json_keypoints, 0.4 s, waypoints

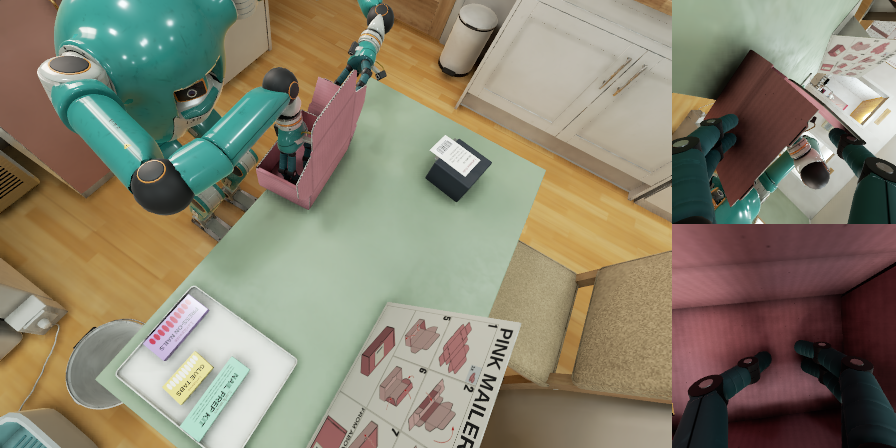R 492 -24 20, 26 -5 -96, 4 -100 6, 28, tips 0 -22 144, 12 19 145, -12 26 145. L 494 169 126, 15 -93 -33, 61 -18 78, 102, tips 0 59 146, 12 -58 147, -12 -62 146. Base. Camera 764 -424 717, -15 41 -90, 84 53 10
{"right": {"points": [460.8, -18.1, 135.7, 491.0, -0.3, 18.5, 492.9, -48.1, 21.6], "thumb": [0.0, -22.3, 143.5], "index": [11.5, 19.2, 145.2], "middle": [-11.5, 26.1, 145.1]}, "left": {"points": [475.3, 280.6, 165.4, 530.7, 158.2, 172.7, 456.9, 179.7, 78.4], "thumb": [0.0, 59.1, 145.6], "index": [11.5, -57.7, 146.6], "middle": [-11.5, -61.7, 146.1]}, "base": [0.0, 0.0, 0.000]}

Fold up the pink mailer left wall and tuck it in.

{"right": {"points": [461.7, -20.5, 121.6, 491.1, -11.4, 4.5, 492.3, -44.3, 6.9], "thumb": [0.0, -19.2, 143.5], "index": [11.5, 20.0, 145.8], "middle": [-11.5, 22.3, 145.9]}, "left": {"points": [472.2, 274.6, 149.9, 528.9, 156.4, 169.7, 460.9, 162.5, 80.0], "thumb": [0.0, 53.4, 146.7], "index": [11.5, -52.7, 147.6], "middle": [-11.5, -55.1, 147.6]}, "base": [0.1, 0.0, 0.000]}
